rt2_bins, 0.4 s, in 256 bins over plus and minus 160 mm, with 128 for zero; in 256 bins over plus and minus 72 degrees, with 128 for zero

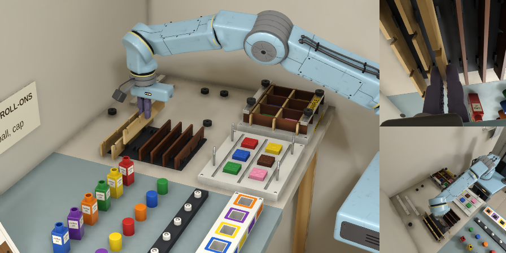R 729 171 94, 0 0 -100, -99 -13 0, 5. Camera -123 1366 855, 45 -75 -48, -86 -52 1

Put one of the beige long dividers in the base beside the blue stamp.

0 81 120 179 129 128 128 255
